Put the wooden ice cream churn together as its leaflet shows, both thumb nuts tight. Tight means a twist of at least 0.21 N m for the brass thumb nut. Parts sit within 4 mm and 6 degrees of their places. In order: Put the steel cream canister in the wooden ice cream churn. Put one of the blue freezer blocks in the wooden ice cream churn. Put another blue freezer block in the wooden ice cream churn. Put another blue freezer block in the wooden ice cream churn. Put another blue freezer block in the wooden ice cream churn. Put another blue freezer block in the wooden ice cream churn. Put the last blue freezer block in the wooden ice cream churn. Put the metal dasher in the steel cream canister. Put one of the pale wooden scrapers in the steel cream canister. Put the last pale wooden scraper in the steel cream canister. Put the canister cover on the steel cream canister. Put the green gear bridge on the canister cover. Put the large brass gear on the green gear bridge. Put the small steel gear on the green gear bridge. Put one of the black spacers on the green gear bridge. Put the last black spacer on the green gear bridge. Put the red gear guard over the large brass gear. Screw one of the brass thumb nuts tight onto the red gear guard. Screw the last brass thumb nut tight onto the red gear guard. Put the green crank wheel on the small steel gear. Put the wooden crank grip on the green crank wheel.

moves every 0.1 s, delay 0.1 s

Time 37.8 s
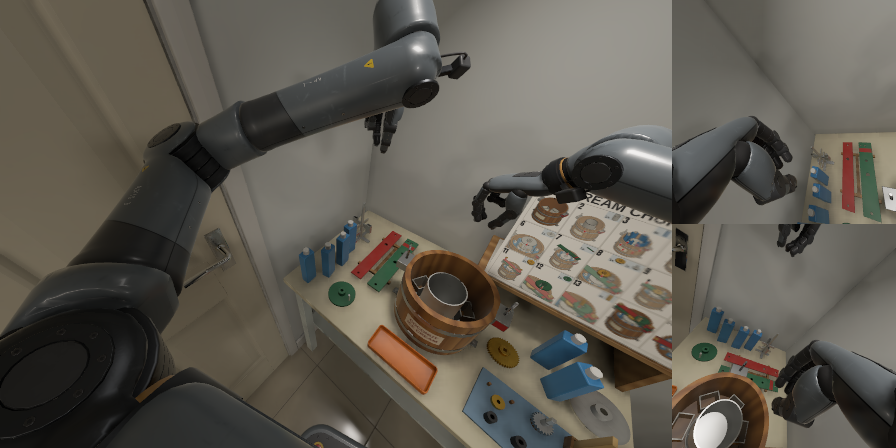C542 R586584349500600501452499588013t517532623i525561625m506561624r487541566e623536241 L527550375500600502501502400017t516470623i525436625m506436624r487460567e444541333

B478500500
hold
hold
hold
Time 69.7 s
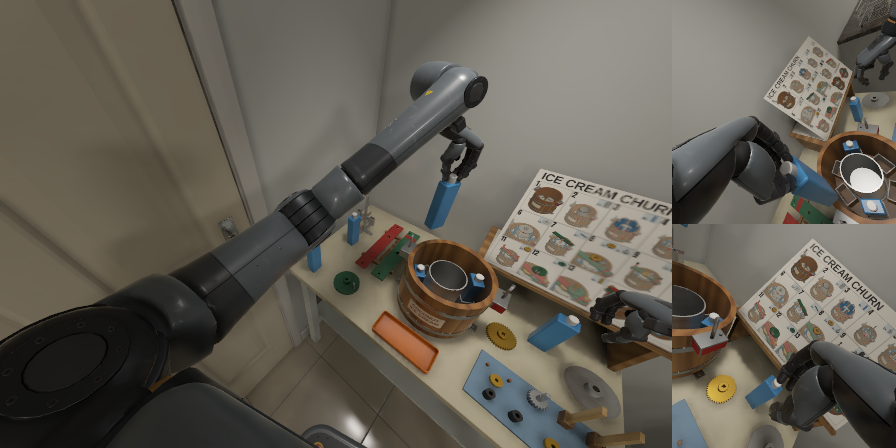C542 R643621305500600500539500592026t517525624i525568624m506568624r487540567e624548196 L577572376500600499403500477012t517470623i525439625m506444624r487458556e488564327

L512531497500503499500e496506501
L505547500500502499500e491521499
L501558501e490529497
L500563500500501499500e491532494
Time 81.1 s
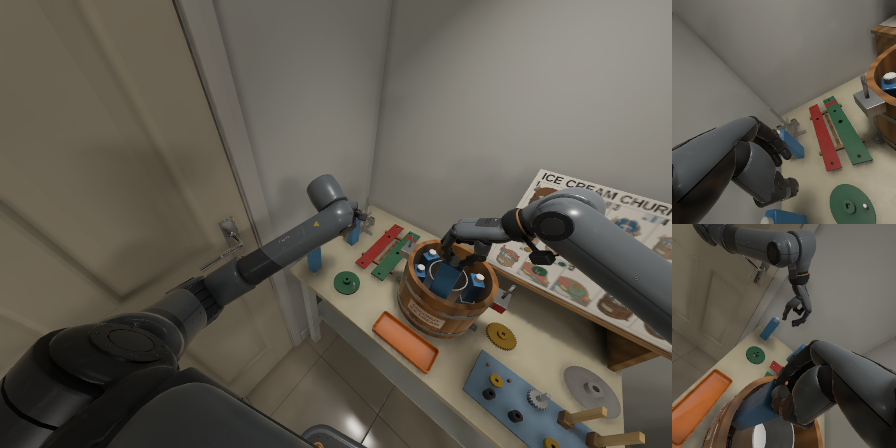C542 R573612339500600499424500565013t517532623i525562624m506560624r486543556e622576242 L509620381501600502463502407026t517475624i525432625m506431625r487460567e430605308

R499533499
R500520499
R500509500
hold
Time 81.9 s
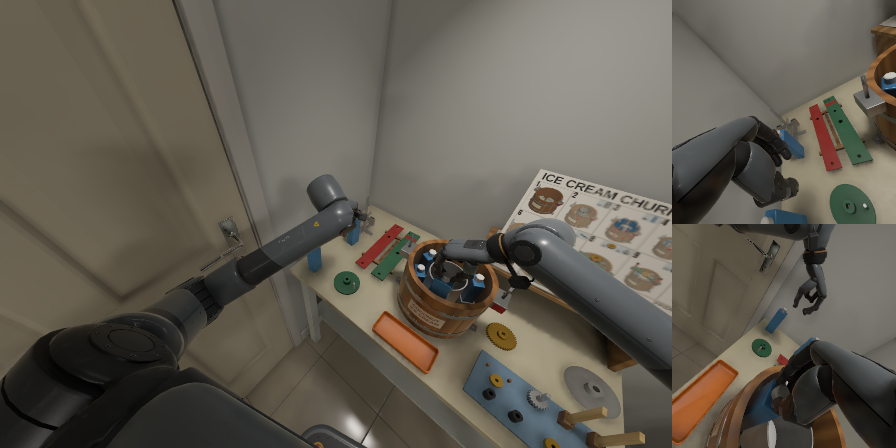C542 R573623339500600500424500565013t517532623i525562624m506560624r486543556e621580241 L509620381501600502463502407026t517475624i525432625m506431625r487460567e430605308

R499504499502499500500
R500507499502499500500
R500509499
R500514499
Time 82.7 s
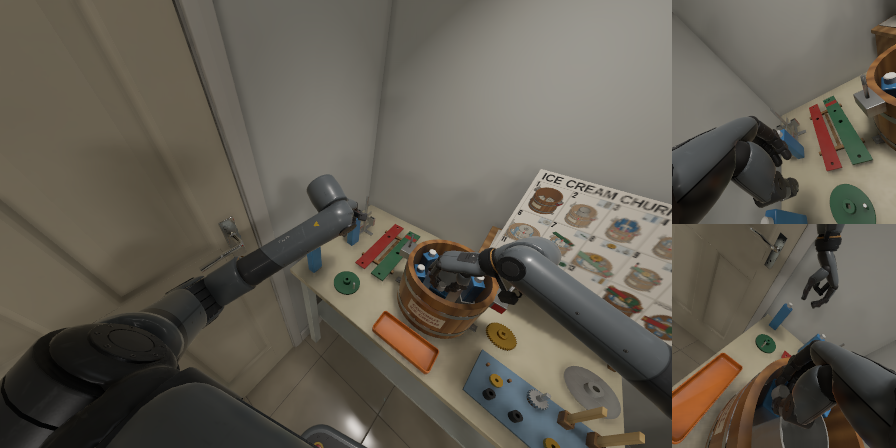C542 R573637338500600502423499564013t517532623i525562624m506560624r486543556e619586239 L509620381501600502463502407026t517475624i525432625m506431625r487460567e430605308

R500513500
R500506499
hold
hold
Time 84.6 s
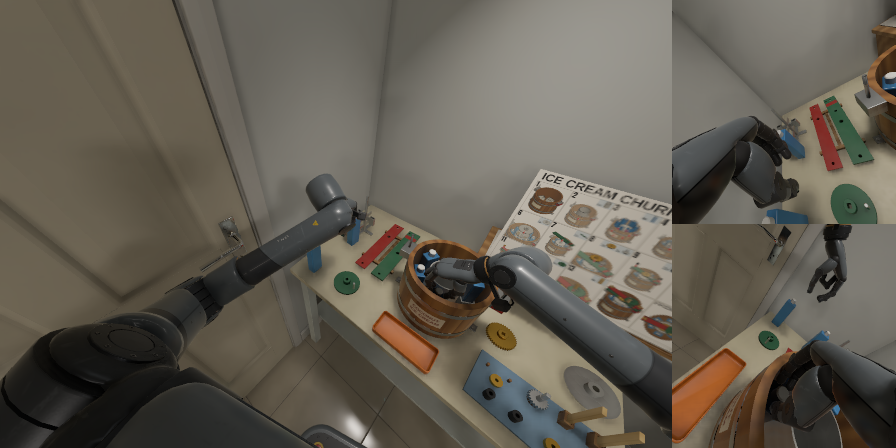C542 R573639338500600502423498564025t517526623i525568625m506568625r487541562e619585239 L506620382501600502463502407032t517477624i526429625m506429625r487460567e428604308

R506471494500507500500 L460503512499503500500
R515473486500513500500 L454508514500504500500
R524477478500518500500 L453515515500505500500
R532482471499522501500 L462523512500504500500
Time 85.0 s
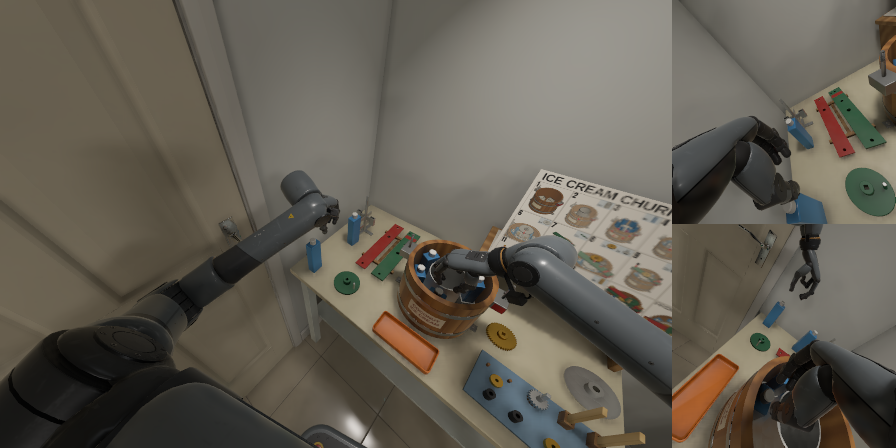C542 R578627334500600502433499575025t517526623i525568625m506568625r487540566e624579229 L489623387501600501457501410034t517479624i526428625m506428625r487460567e417602302

R537487469499523501500 L474528508500503500500
R540491469499523500500t500499500 L486526504
R542493471499523500500 L495520502
R544495474499523500500 L499512500500500500500
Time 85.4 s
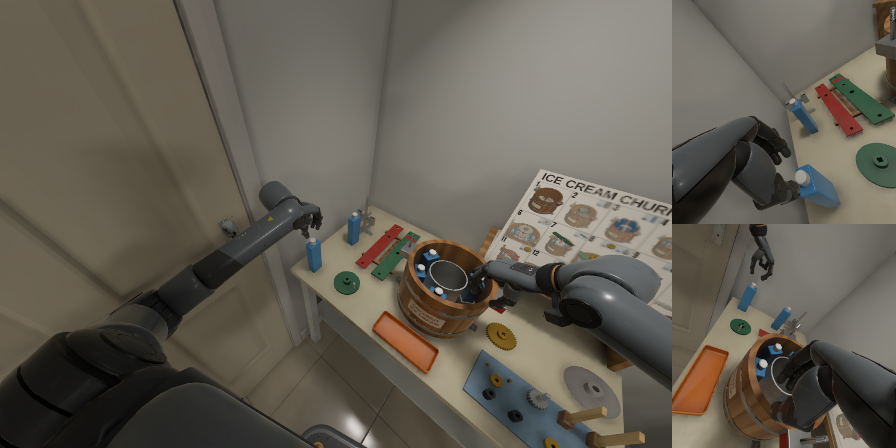C542 R595621321501600501464499593026t516526623i525568625m506568625r487540566e627568209 L479634391501600500454501411034t517479624i526428625m506428625r487460567e414603298

R545496477500523500500
R547497479500523500500 L500500500
R549498482499523500500e496469482
R550499486499522500500e497475487
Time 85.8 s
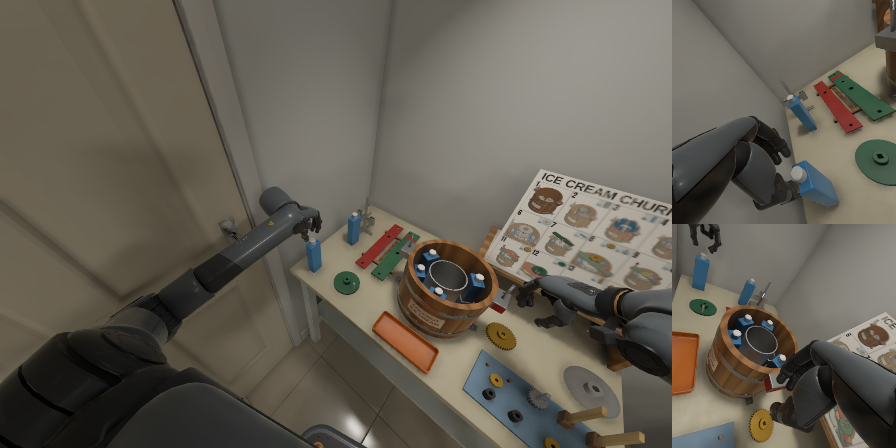C542 R615619311500600501498499600026t516525623i525568625m506568625r487540566e626554198 L479636391501600500454501411034t517479624i526428625m506428625r487460567e414604298

R550500488499521500500
R547501490499520500500
R541501493500517500500
R528501496500512499500
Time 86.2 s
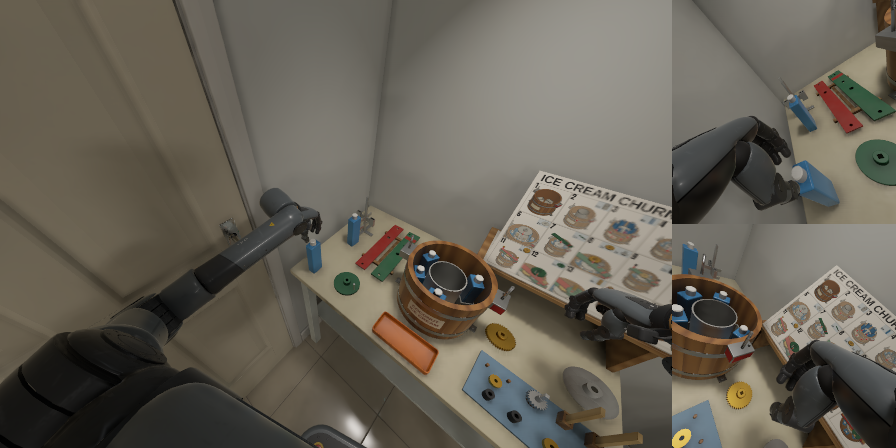C542 R636621306500600500530500596026t516525623i525568625m506568625r487540566e625551195 L479637391501600500454501411034t517479624i526428625m506428625r487460567e414604298

R515503497499507499500
R506503498
hold
R500500500
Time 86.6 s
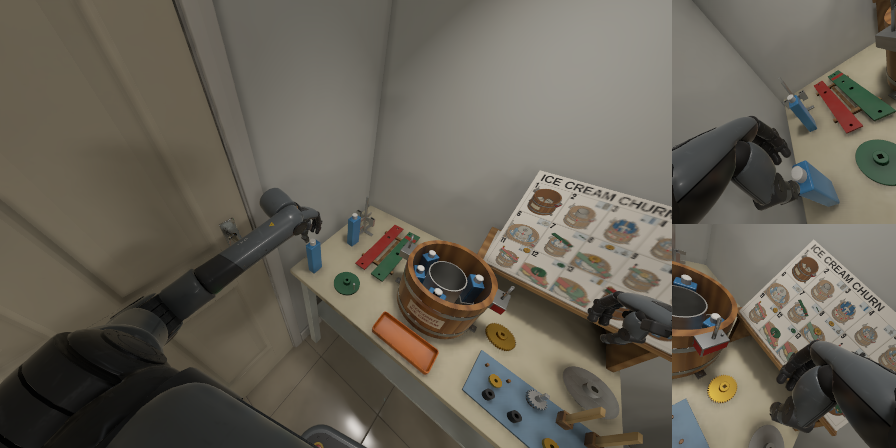C542 R643622305500600499538501592026t516525623i525568625m506568625r487540566e625553195 L479637391501600500454501411034t517479624i526428625m506428625r487460567e414604297

hold
L500501500
L501510501500501500500
L502518502500502500500
L502519502500502500500
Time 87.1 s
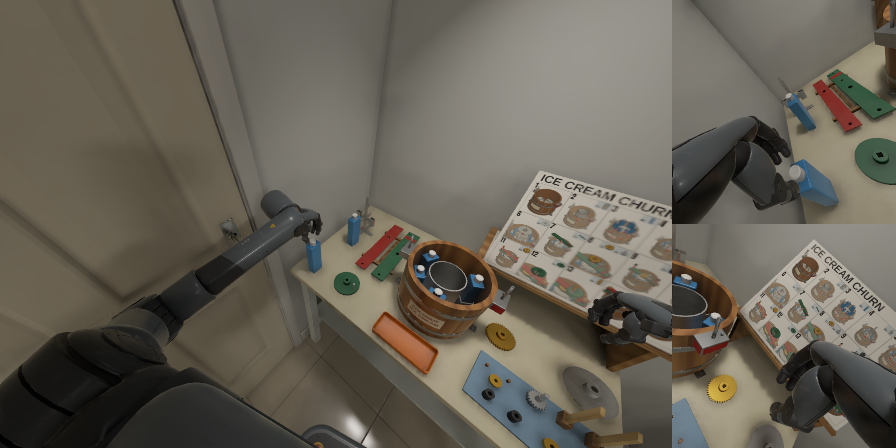C542 R643621305501600499538500592026t516525623i525568625m506568625r487540566e625553195 L479641391501600500452501412034t517479624i526428625m506428625r487460567e415605297

L501515501t500496500i500504500m500503500
L500509499t500494500i499506500m500505500
L500503499t500494500m500505500
Lt500495500i499506500m500505500
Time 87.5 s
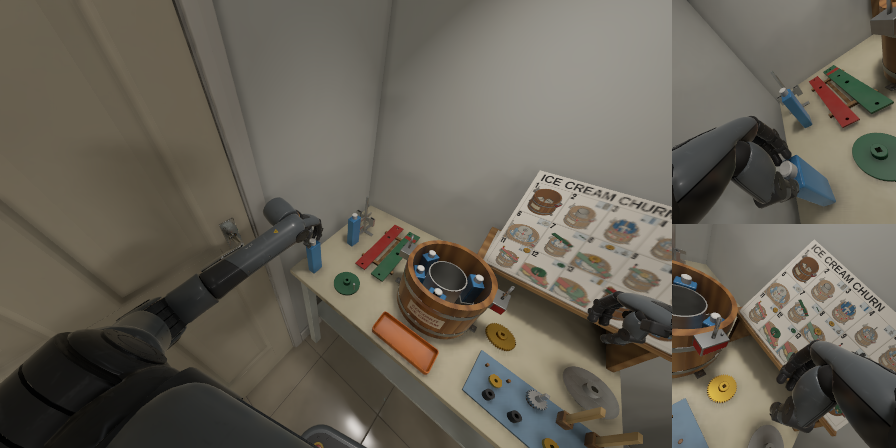C542 R643622305501600499538500593026t516525623i525568625m506568625r487540566e625553195 L479645391501600500452501412024t517474624i525433625m506432625r487460567e416606297

Lt500496500i499506500m500505500
Lt500496500i499506500m500505500
Lt500496500i499507500m500505500
Lt500501500i500501500m500505500
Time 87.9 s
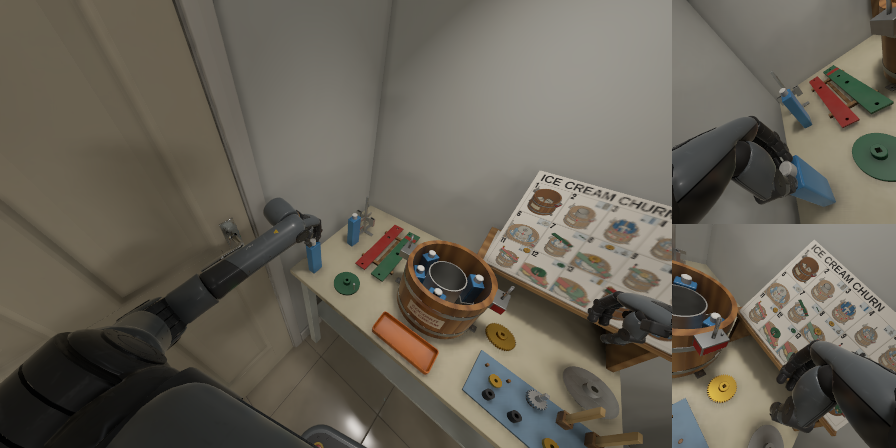C542 R643622305501600499538500593026t516525623i525568625m506568625r487540566e625553195 L479645391501600500452501412016t517471624i525438626m506438625r487460567e416606297

Li500501499m500505500
Lm500506500
Lt501492499i499506499m500502499
Lt502482496i499510498m500504497r500499498
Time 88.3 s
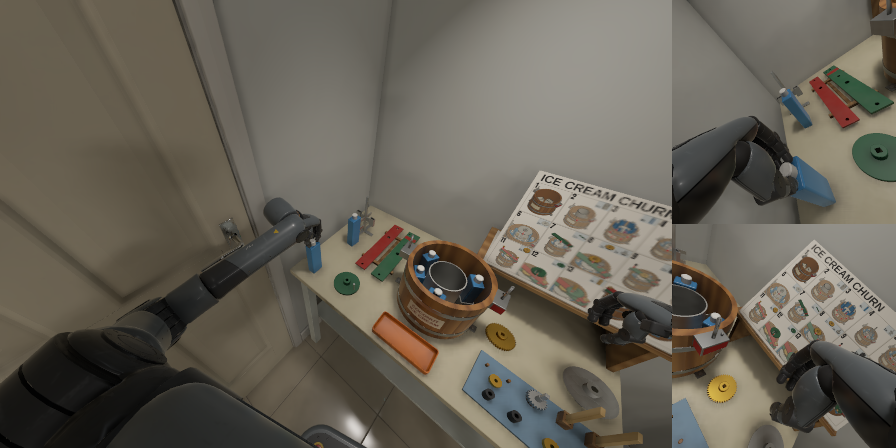C542 R643622305501600499538500593026t516525623i525568625m506568625r487540566e625553195 L479645391501600500452501412015t517473624i525439625m506442625r487460567e416606297

Lt501482495r500500497
Lt502482494i499511496m500506496
L500499500t502482494i499512496m500507496r500500497
L500492500r500500497
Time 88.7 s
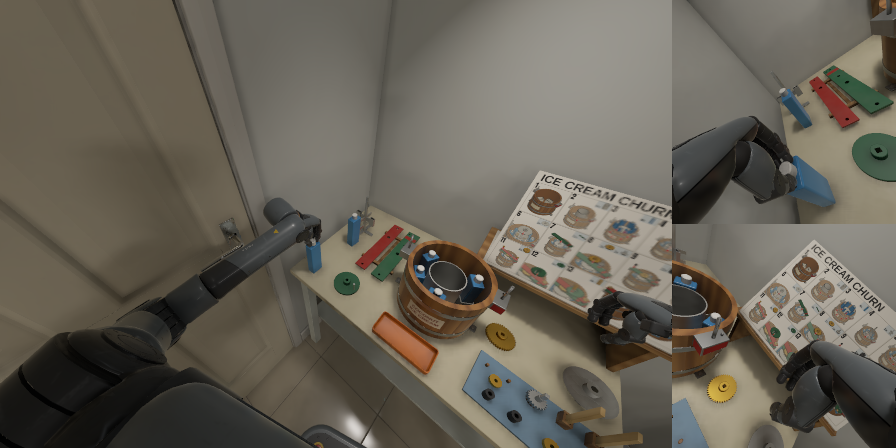C542 R643622305501600499538500593026t516525623i525568625m506568625r487540566e625553195 L479645391501600500452501412013t516470624i525440625m506441624r487460563e416606297

L500481500m500507497
L500466500500501500500t503480494i499513496m500508497r500500497
L500453500t503478493i499514495m500509496
L500442500500502500500t504476491i499515494m500510495r500500497
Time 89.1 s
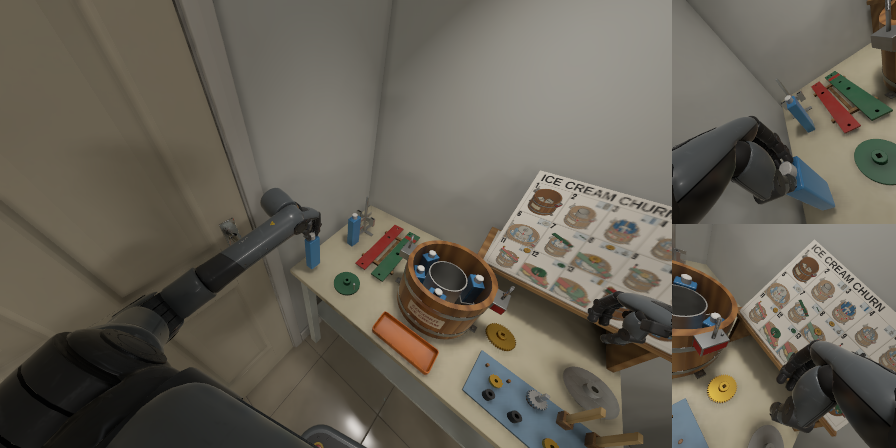C542 R643621305501600499538501593026t516525623i525568625m506568625r487540566e625553195 L479632391501600500451501413013t516470624i525440626m506441624r487460560e414602299

L502438498500502500500r500499498
L509437495500503500500r500499498
L518440492500504501500
L530448486500505501500
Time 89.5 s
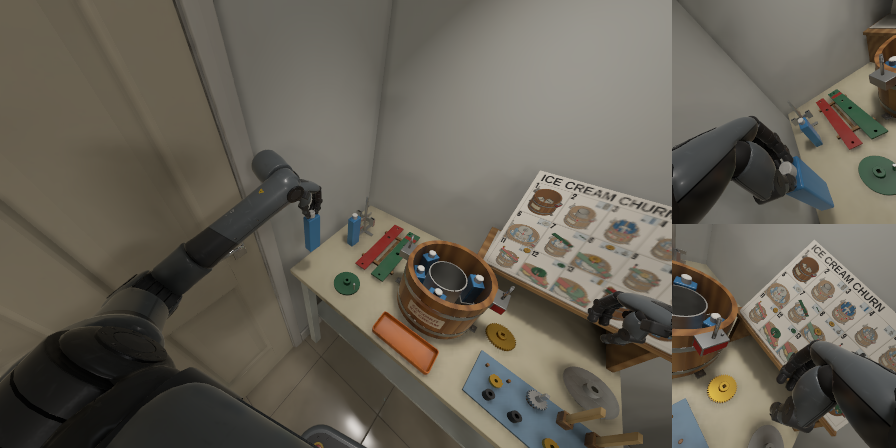C542 R643621305501600499538500593026t516525623i525568625m506568625r487540566e625553195 L484605389501600501447501415012t516470623i525440625m506442624r487459558e415594308

L540459480499506500500r500499499
L548471477499507500500
L553481474500507500500
L556490473500507499500
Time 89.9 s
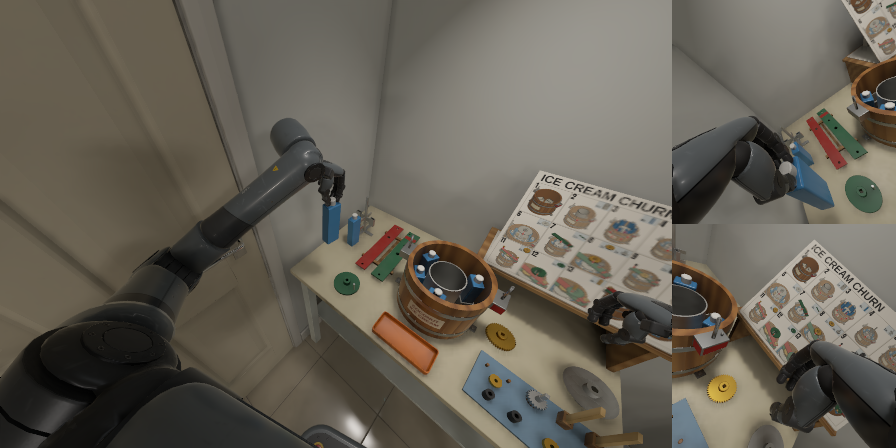C542 R643622305501600499538501592026t516525623i525568625m506568625r487540566e625553195 L504592380500600500439500421012t516470623i525440625m506442624r487458557e424590317

L556495473500507499500
L556498472500507500500
L557499472500507500500
L557499472500507499500
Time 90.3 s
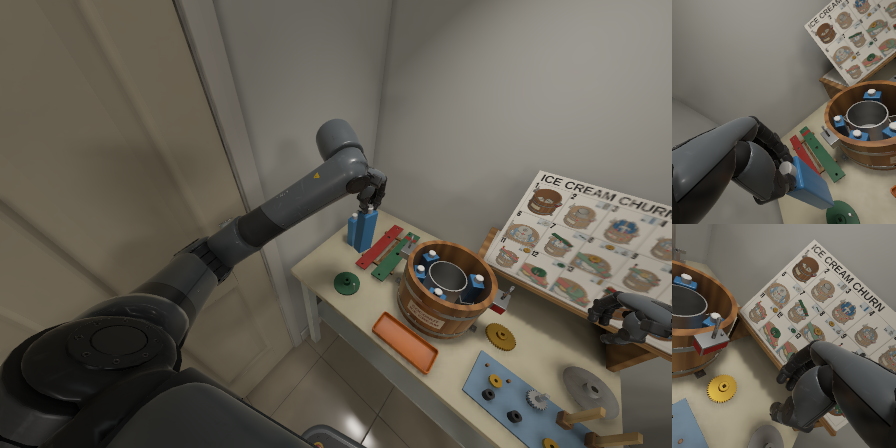C542 R643621305501600499538501592026t516525623i525568625m506568625r487540566e625553195 L529591368500600500431500428012t516470623i525440625m506442624r487458557e439590323

L556499473500507499500
L556499473500507499500
L556499472500507500500
L555499472500507500500
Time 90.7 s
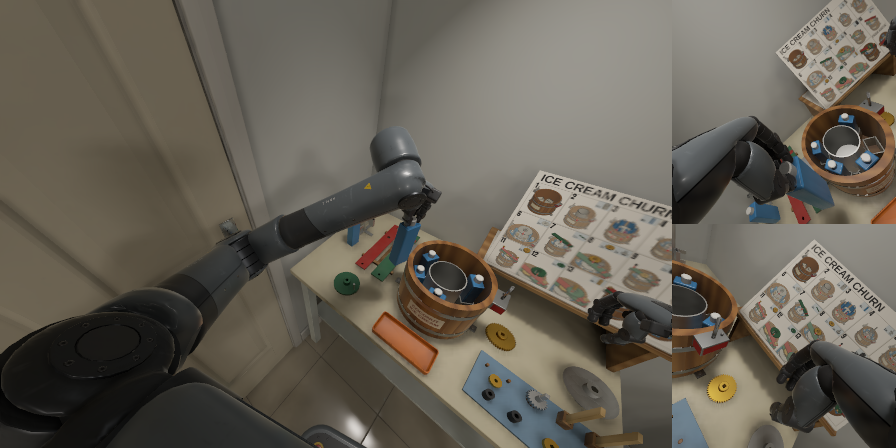C542 R643621305501600499538501592026t516525623i525568625m506568625r487540566e625553195 L554591356500600500423500436012t516470623i525440625m506442624r487458557e458588326

L555499472500507499500
L556499472500507499500
L555499473500506499500
L550500475500506499500
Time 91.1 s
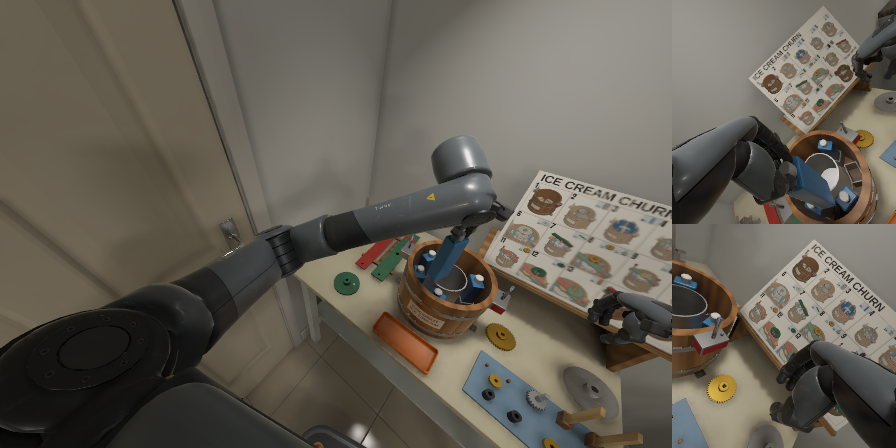C542 R643622305501600499538501592026t516525623i525568625m506568625r487540566e625553195 L579591344500600499417500444012t516470623i525440625m506442624r487458557e478583325

L544503479500506499500e529483495
L530511486500504499500e515484500
L516522492500502499500e502491503
L506538498e493503502
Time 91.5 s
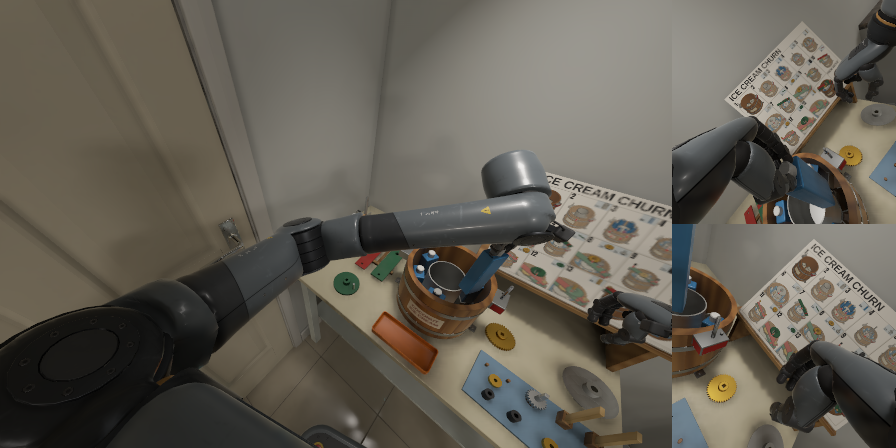C542 R643622305501600499538500592026t516525623i525568625m506568625r487540566e624553195 L593596337499600500414499449012t516470623i525440625m506442624r487458557e486577324

L501549501t504476492i499516494m500509496r500499500e490515498
L499551501500501499500e491521495
L499545500e493520494
L499533500e495514495
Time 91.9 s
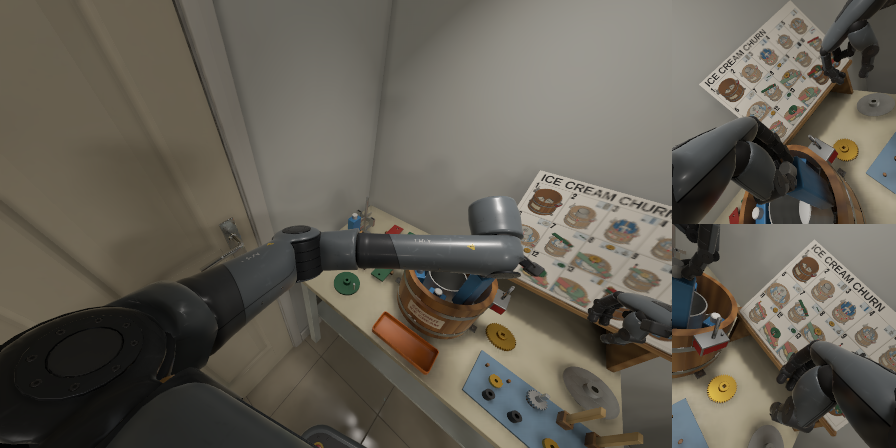C542 R643621305501600499538501592026t516525623i525568625m506568625r487540566e625553195 L594617337500600500413500450012t516470623i525440625m506442624r486457557e483584322

L499521500
L499509500
hold
hold
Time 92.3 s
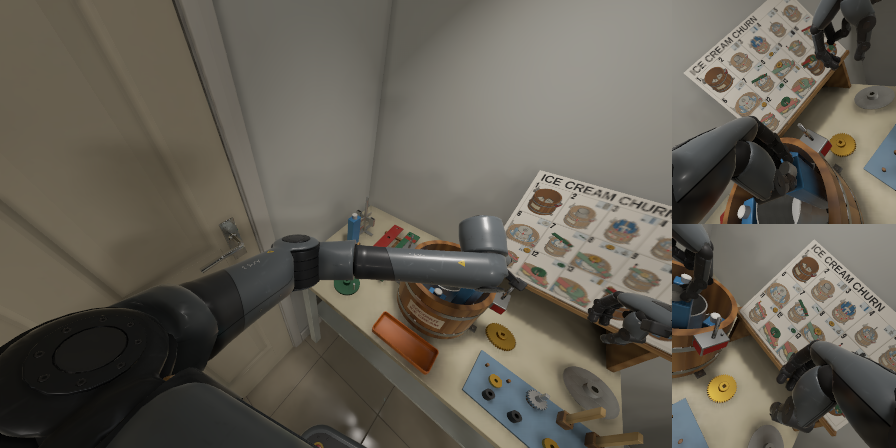C542 R643621305501600499538500593026t516525623i525568625m506568625r487540566e625553195 L594623337501600500413500450012t516470624i525440625m506442624r486457557e482586321

hold
L499500498500499499500
L499502496499498499500
L499503496499498499500
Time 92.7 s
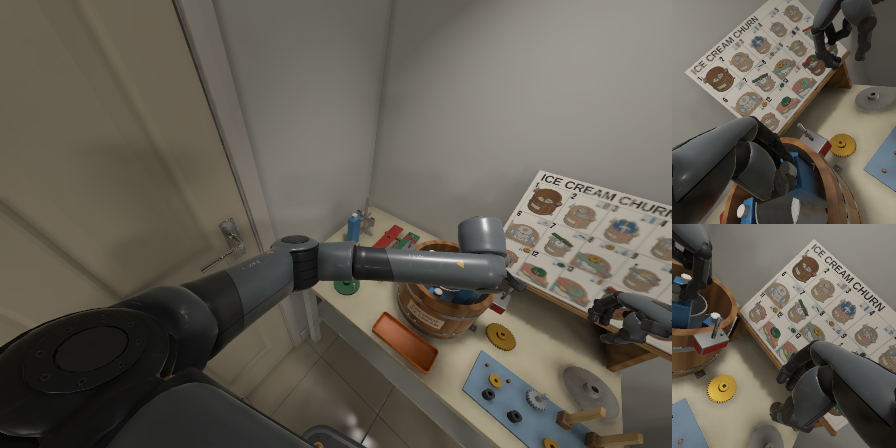C542 R643621305501600499538501593026t516525623i525568625m506568625r487540566e625553195 L594624337501600499414501449012t516470624i525440625m506442624r486457557e482587321

L499503496500498499500
L499506497500498499500
L499510499
L500517500
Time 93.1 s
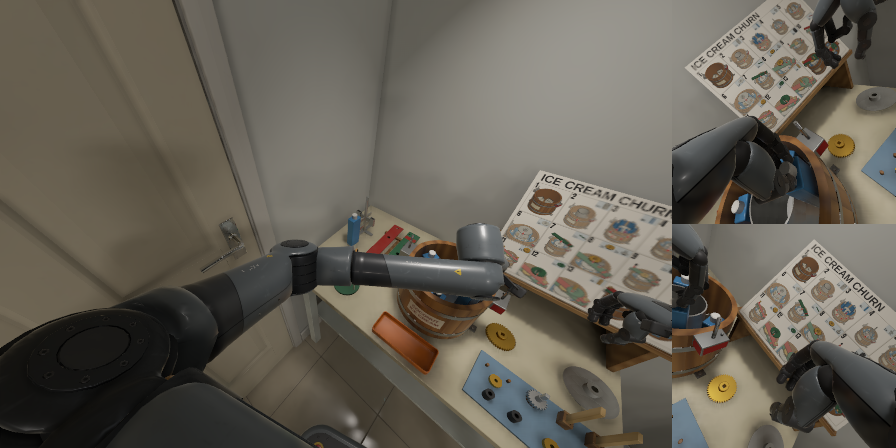C542 R643621305501600499538500593026t516525623i525568625m506568625r487540566e625553195 L594627336503600499416502447012t516470624i525440625m506442624r486457557e481589320

L500523500
L500525500
L499524500
L499518500
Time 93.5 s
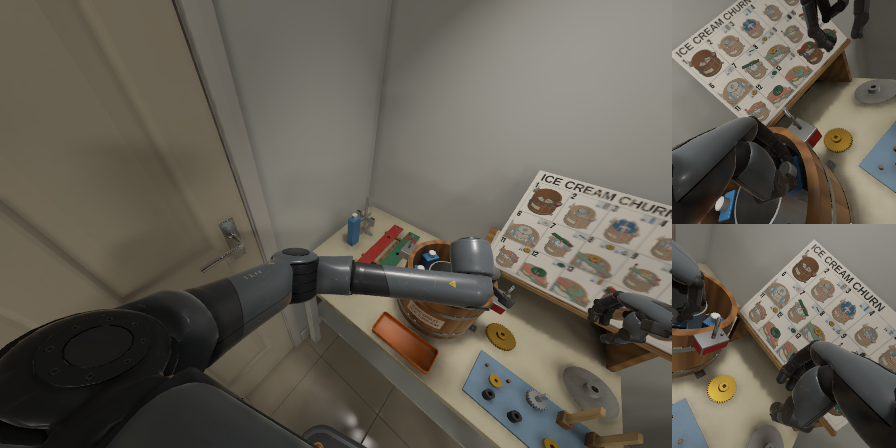C542 R643621305501600499538500593026t516525623i525568625m506568625r487540566e625553195 L594639336503600499415502447012t516470624i525440625m506442624r486457557e481593317

L500511499
L500504499
hold
hold
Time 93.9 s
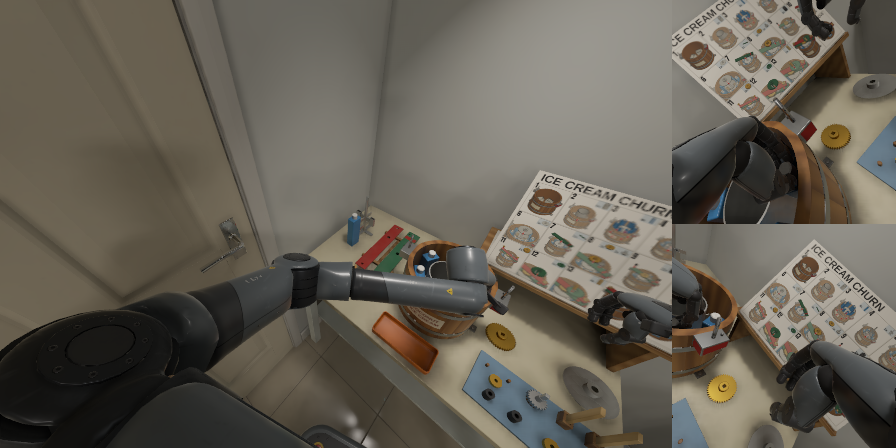C542 R643621305501600499538500593026t516525623i525568625m506568625r487540566e625553195 L594641335503600499416502447013t516470624i525440625m506442624r486457557e481594316

Lt502488497i499509497m500504498
L500500500t501500500i500501500m500501500
Lt500501500i500499500m500499500
Lt500501500i500498500m500498500
Lt500501500i500498500m500497500
Lt500502500i500497500m500497500
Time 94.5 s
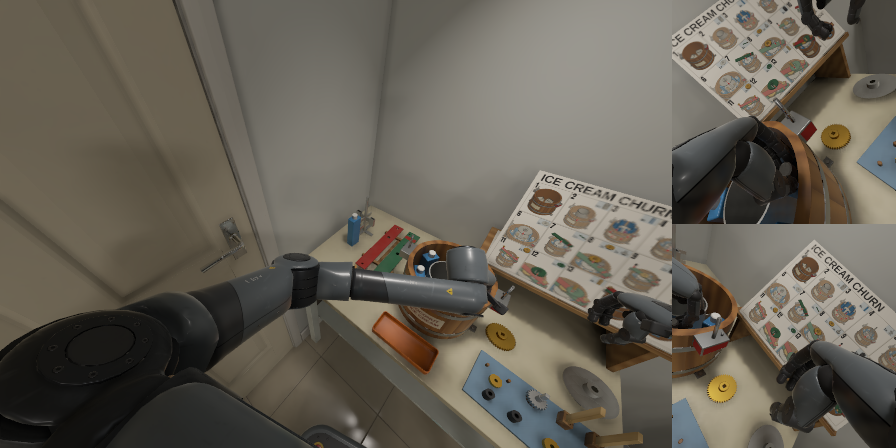C542 R643621305501600499538500593026t516525623i525568625m506568625r487540566e625553195 L594641336503600499416502447017t516473624i525438625m506439624r486457557e481594316

Lt500505500i501493500m500492500r500502504
Li501494499m500494500r500502506
Lt501501499m500495500r500502507
Lt501499500r500501505
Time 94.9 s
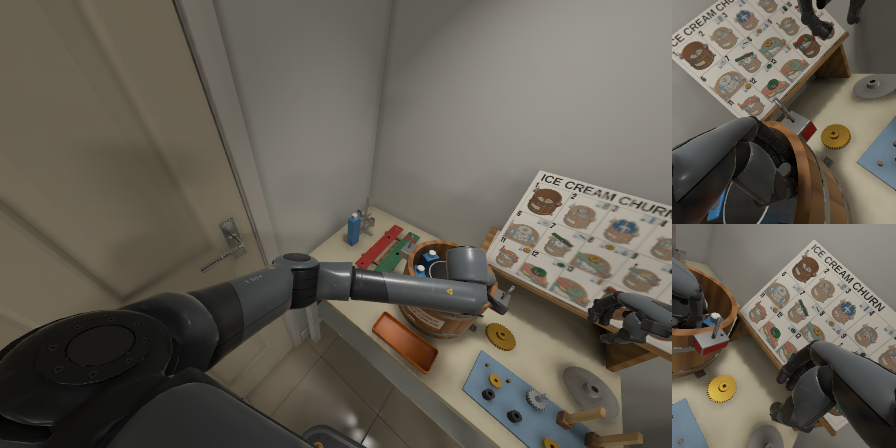C542 R643621305501600499538500593026t516525623i525568625m506568625r487540566e625553195 L594641336503600499416502447028t516477624i525432625m506433625r487459562e481594316

L499495500r500501504
L499487500t500499500
L498474501i500501500r500500502e499489508
L496461503500499500500e498485512
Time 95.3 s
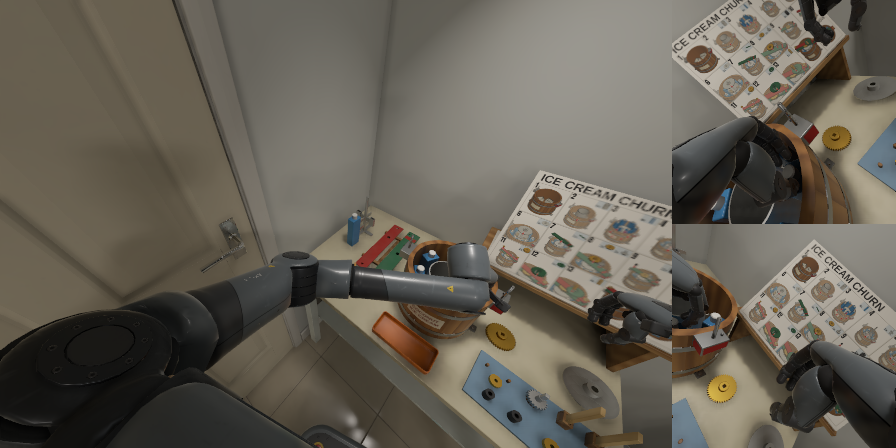C542 R643622305501600499538501593026t516525623i525568625m506568625r487540566e625553195 L594635336503600499416502446027t517475624i525431624m506432625r487460566e480592318

L488454507500498501500
L476453514500496501500
L464457520500496501500
L455465526500495501500
